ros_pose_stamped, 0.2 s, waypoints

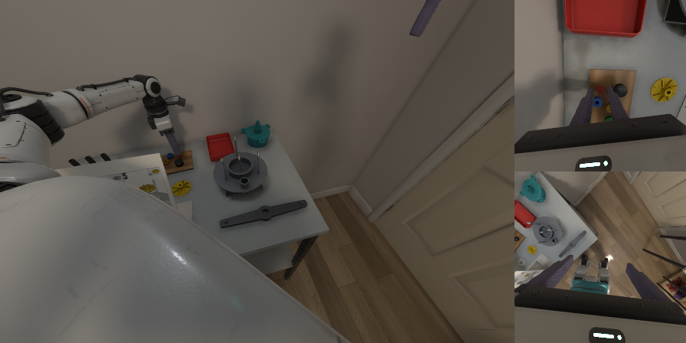R 439 -31 1335, 0 0 -100, 0 -100 0, 128. L 394 643 886, 1 0 -100, -44 -90 0, 32. Base. Head 35 48. Camera 135 45 1364, 55 38 -74, 57 -82 0
right_pose: {position: {x: 0.4391, y: -0.0308, z: 1.3351}, orientation: {x: -1.000, y: 0.000, z: 0.000, w: 0.000}}
right_gripper: {position: 0.1280}
left_pose: {position: {x: 0.3937, y: 0.6429, z: 0.8862}, orientation: {x: 0.974, y: -0.226, z: 0.004, w: 0.000}}
left_gripper: {position: 0.0322}
base: {forward: 0.0000, left: 0.0000, turn_left: 0.000}
head: {pan: 0.610, tilt: 0.838}

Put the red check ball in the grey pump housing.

left_pose: {position: {x: 0.3938, y: 0.6427, z: 0.8721}, orientation: {x: 0.974, y: -0.226, z: 0.003, w: 0.000}}
head: {pan: 0.609, tilt: 0.837}
